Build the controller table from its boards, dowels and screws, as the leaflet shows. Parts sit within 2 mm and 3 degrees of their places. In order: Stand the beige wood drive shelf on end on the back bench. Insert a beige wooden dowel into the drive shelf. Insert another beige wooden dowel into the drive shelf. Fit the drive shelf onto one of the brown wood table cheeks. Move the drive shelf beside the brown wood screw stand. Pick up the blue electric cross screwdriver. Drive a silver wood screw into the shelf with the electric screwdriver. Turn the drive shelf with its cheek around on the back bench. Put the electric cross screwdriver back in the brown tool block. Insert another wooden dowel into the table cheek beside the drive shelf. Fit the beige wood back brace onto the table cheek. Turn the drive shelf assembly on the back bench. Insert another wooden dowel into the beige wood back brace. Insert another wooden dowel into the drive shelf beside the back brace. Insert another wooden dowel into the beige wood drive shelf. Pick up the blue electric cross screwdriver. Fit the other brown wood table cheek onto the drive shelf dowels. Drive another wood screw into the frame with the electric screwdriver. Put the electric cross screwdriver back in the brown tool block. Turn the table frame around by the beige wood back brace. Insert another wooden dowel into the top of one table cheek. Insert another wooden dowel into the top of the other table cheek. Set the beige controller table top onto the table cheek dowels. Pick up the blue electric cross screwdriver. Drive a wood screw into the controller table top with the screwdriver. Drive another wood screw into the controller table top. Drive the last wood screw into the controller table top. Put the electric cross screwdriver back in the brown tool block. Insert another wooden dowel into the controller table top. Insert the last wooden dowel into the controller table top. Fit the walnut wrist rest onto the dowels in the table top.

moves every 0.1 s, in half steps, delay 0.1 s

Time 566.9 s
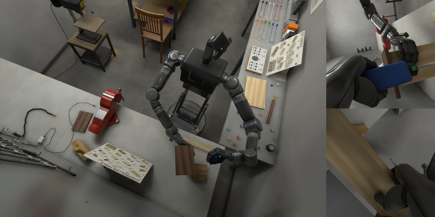C566 R539796289502491400598521500008t515539624i520564625m504561624r488558620l473559609e479776405 L567763282430553452559505419009t514467623i521437624m504449624r488445620l472442609e650771341

L468596492499500499500i500506499e483536505
L475590494t499489497e487532507
L483568497e489524505
L492542500500500497500t499490497m500501499
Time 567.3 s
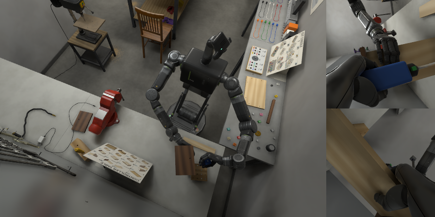C566 R539796289502491400598521500008t515539624i520564625m504561624r488558620l473559609e479776405 L560784279430553452559504419010t514467623i522436624m504448625r488444621l472442609e646779342

L496520504500500497500
hold
Lm500499500
hold
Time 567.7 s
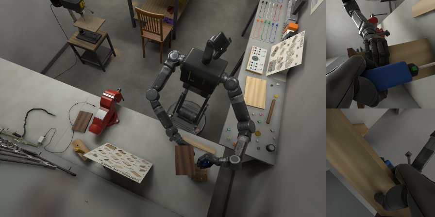C566 R539796289502491400598521500008t515539624i520564625m504561624r488558620l473559609e479776405 L559790279431554452559504419010t514467623i522436624m504449624r488444621l472442609e645782343

Lm500501499
hold
hold
L500494503
hold
L498494504
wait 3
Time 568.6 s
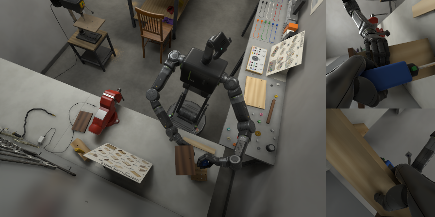C566 R539796289502491400598521500008t515539624i520564625m504561624r488558620l473559609e479776405 L559790279431554452559504419009t514467623i522436624m504449623r488444621l472442609e645781343

L496492501t500490498i499507498
L493490501
L487494501
Rt500539477m500486494r500496499l500501500 L487502501497500500500
L490502501
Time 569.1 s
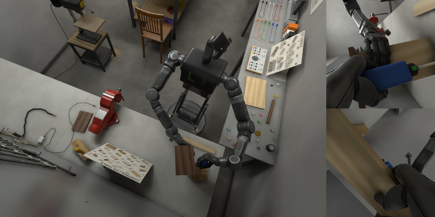C566 R539796289502491400598521500008t515539624i520564625m504561624r488558620l473559609e479776405 L558789278431554452559504419010t515468623i521436624m504449623r488444621l472442609e644781342

hold
R498504507
Rm501487494r500495498l500499500
hold
hold
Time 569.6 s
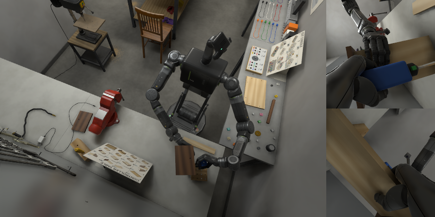C566 R539796289502491400598521500008t514539624i520564625m502561625r487558621l473559609e479776405 L556790278431553451559503419010t515468623i521436624m504449623r488444621l472442609e643782342

L503500506
L506506506
L501508504
L497506503
L496506504
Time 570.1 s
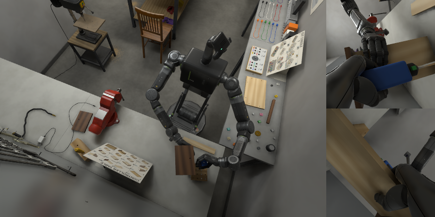C566 R539796289502491400598521500008t514539624i520564625m502561625r487558621l473559609e479776405 L557792278431553451559503419010t515468623i521436624m504449623r488444621l472442609e644782343

L498508504
R497504506
hold
hold
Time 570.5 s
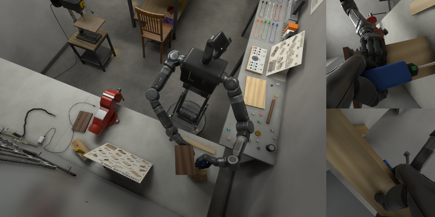C566 R539796290502491400598521499008t514539624i520564625m502561625r487558621l473559609e479776405 L557793278431553451559503419010t514468623i521436624m504449623r488444621l472442609e643783343

hold
hold
hold
hold
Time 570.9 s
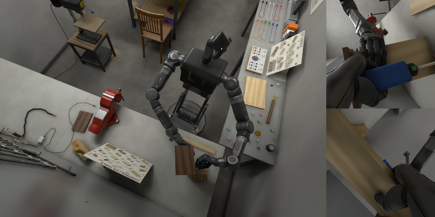C566 R539796290502491400598521500008t514539624i520564625m502561625r487558621l473559609e479776405 L557793278431553451559503419010t514468623i521436624m504449623r488444621l472442609e643783343

Lt501490497
hold
hold
hold
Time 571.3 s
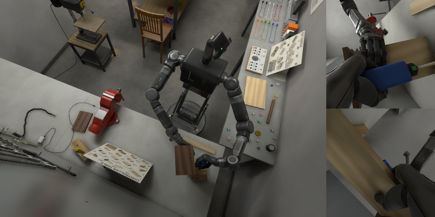C566 R539796290502491400598521500008t514539624i520564625m502561625r487558621l473559609e479776405 L557793278431553451559503419009t514467623i521436624m504449623r488444621l472442609e643783343

hold
hold
hold
hold
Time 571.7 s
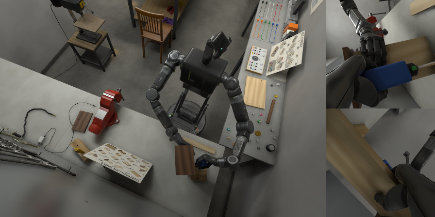C566 R539796290502491400598521500008t514539624i520564625m502561625r487558621l473559609e479776405 L557793278431553451559503419009t514467623i521436624m504449623r488444621l472442609e643783343

hold
hold
hold
hold
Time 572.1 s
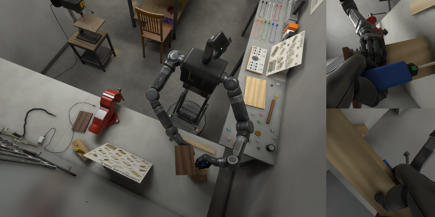C566 R539796290502491400598521500008t514539624i520564625m502561625r487558621l473559609e479776405 L557793278431553451559503419009t514467623i521436624m504449623r488444621l472442609e643783343

hold
hold
hold
hold
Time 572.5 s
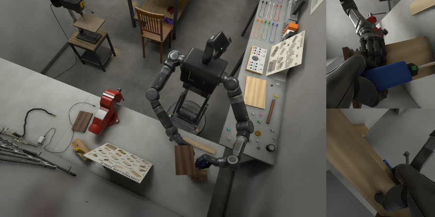C566 R539796290502491400598521500008t514539624i520564625m502561625r487558621l473559609e479776405 L557793278431553451559503419009t514467623i521436624m504449623r488444621l472442609e643783343

hold
hold
L500484503
L500466503
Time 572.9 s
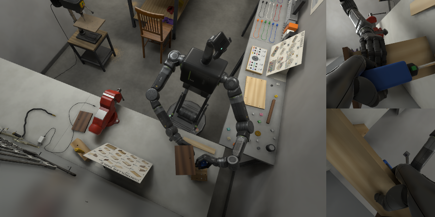C566 R539796290502491400598521500008t514539624i520564625m502561625r487558621l473559609e479776405 L557793278431553451559503419009t514467623i521436624m504449623r488444621l472442609e643783343

L498446504
L498436507499500499500
L497424511500500497500
L494410514502500496500
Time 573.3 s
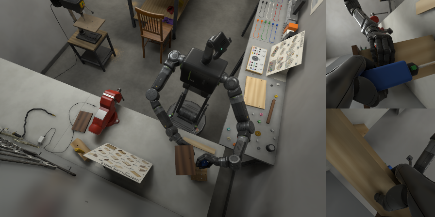C566 R539796290502491400598521500008t514539624i520564625m502561625r487558621l473559609e479776405 L557785278431553451559503419009t515467623i521436624m504449623r488445620l472442609e643780341

L488400514500500494500e488448478
L484396512499500493500
L480390511500498494500
L476392509502498493500
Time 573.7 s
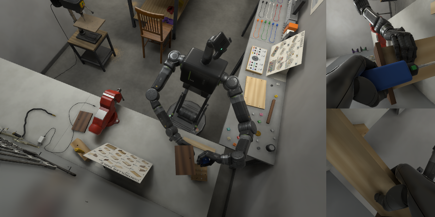C566 R539796290502491400598521500008t514539624i520564625m502561625r487558621l473559609e479776405 L555765280433556451559500419009t515467623i521436624m504449623r488445620l472442609e640770337

L473394506
L470394509500500494500
L467394509
L466396510500500497500
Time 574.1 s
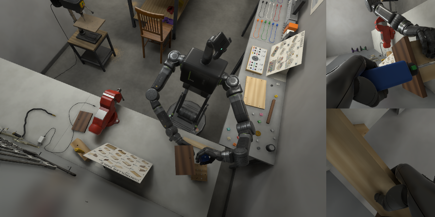C566 R539796290502491400598521500008t514539624i520564625m502561625r487558621l473559609e479776405 L549744281436559451560499420009t515467623i521436624m504449623r488445620l472442609e631757332

Rt500538478m503487494l500501500 L461398512e446418499
L457402513499500501500
L449420513498500507500
L445448511498500513500
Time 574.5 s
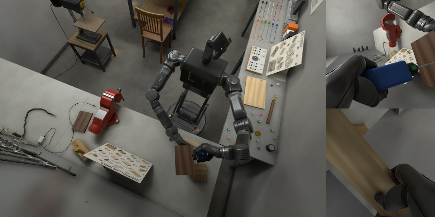C566 R539796290502491400598521500008t514539624i520564625m504561625r487558621l473559609e479776405 L541723282436559451560498420009t515467623i521436624m504449623r488445620l472442609e619740331

L456484506498500513500
L476510504498500510500
L491514503
hold
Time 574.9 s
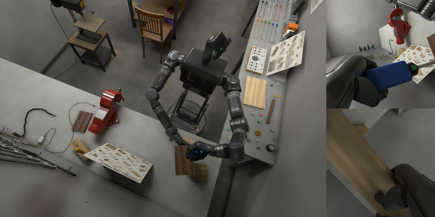C566 R539796290502491400598521500008t515539624i520564625m504561625r487558620l473560609e479776405 L532718283431553451559502420009t515467623i521436624m504449623r488445620l472442609e614739332

L500496506
hold
hold
hold
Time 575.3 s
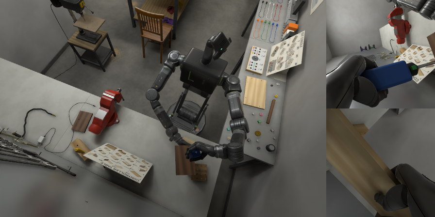C566 R539796290502491400598521500008t514539624i520564625m504561625r487558621l473560609e479776405 L532719283431553451559503420009t515467623i521436624m504449623r488445620l472442609e614740332

hold
L500498506
hold
hold
hold
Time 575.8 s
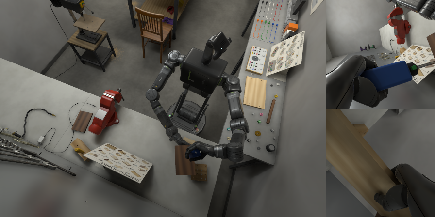C566 R539796290502491400598521500008t514539624i520564625m504561625r487558621l473560609e479776405 L532720283431553451559503420009t515467623i521436624m504449623r488445620l472442609e614741332

L506500506
L511504509499500499500
L511506509
L507504507
L501504507
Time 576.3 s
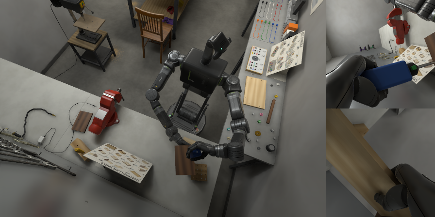C566 R539796290502491400598521500008t514539624i520564625m504561625r487558621l473560609e479776405 L534721284431552450559502420009t515467623i521436624m504449623r488445620l472442609e616742331

L497506506
L497506503
L498504504
hold
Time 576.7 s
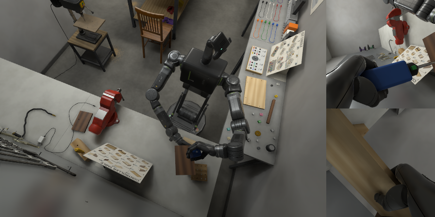C566 R539796290502491400598521500008t514539624i520564625m504561625r487558621l473560609e479776405 L534723284431553450559502420009t515467623i521436624m504449623r488445620l472442609e617744331

L500498506
hold
hold
hold
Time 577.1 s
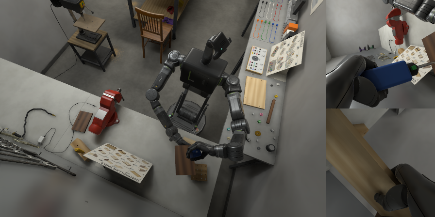C566 R539796290502491400598521500008t514539624i520564625m504561625r487558621l473560609e479776405 L534723284431553450559502420009t515467623i521436624m504449623r488445620l472442609e617745331

L500506503t500481494i500512497m501503499r501504498
L500516503t502469486i499519493m501506496r501505498
L500520503t502468486m501506497
L500516506i499519493l500501500
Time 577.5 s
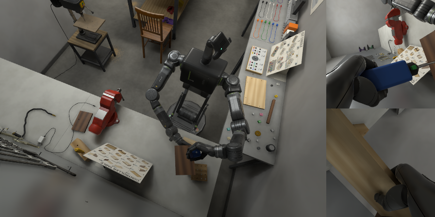C566 R539796290502491400598521500008t514539624i520564625m504561625r487558621l473560609e479776405 L534726284431553450559502420005t515465622i521438623m505453621r488446619l472442609e617746331

L500518506t503469486
L497526503
L497532500
L496536498t507465483i499515496m500504499r500501500
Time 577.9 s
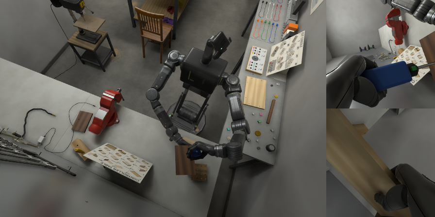C566 R539796290502491400598521500008t515539624i520564625m504561625r487558621l473560609e479776405 L534726285430552450559502420004t513465622i521439623m505453621r488446620l472443609e619748331

L496536496
L494536494
hold
L494536494
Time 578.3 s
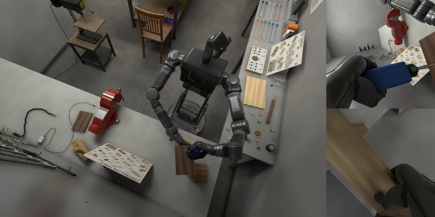C566 R539796290502491400598521500008t515539624i520564625m504561625r487558621l473560609e480776404 L535727285431552450560502420005t512465622i521438624m505452622r488444620l472443609e619748331

hold
hold
L494536494
hold
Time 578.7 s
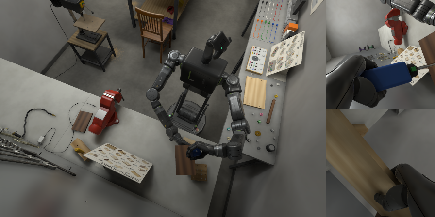C566 R539796290502491400598521500008t515539624i520564625m504561625r487558621l473560609e480776404 L534727285431552450560502420005t512465622i521438624m505452622r488444620l472443609e619749331

hold
Rt501538478m500486493r501494498l500499500
L493534496
hold
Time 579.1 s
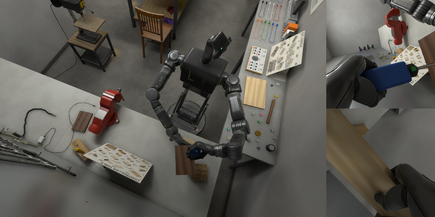C566 R539796290502491400598521500008t515539624i520564625m503561625r487558621l473559609e479776404 L534727285431552450560502420005t512465622i521438624m505452622r488444620l472443609e619749331

Rm502487494 L494534497
hold
hold
hold
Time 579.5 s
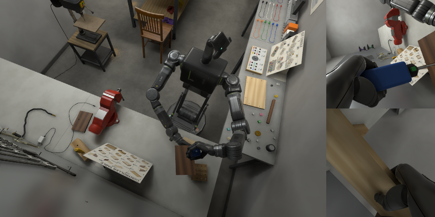C566 R539796290502491400598521500008t515539624i520564625m503561625r487558621l473559609e479776404 L534728285431552450560502420005t512465622i521438624m505452622r488444620l472443609e619749331

L496532496
L496532496
hold
L494532497
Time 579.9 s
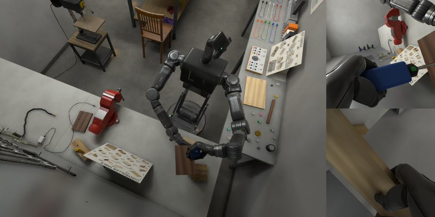C566 R539796290502491400598521500008t515539624i520564625m503561625r487558621l473559609e479776404 L534728285431552450560502420005t513465622i521438624m505452622r488444620l472443609e619749331

L494532497
hold
hold
L496532496
